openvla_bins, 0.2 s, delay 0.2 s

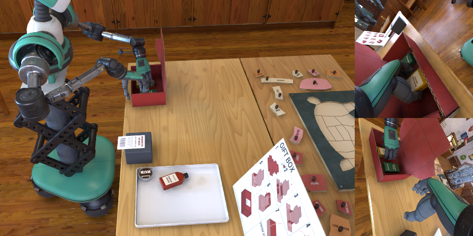R -189 -114 1504, 13 82 56, 69 -48 54, 66, tips 15 6 125, 21 87 126, 4 87 125, -12 88 121, -27 87 110. L -181 -191 1828, 18 72 67, -11 -66 74, 48, tips 15 -14 124, 21 -76 125, 4 -77 126, -12 -77 121, -27 -90 109. Base. Camera 1892, -1 -75 -66

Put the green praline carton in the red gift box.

128 128 128 128 128 128 175 128 128 128 128 128 128 128 128 128 128 128 128 128 128 128 128 128 128 128 128 128 138 128 130 128 128 126 128 128 125 128 128 125 128 128 126 127 128 128 128
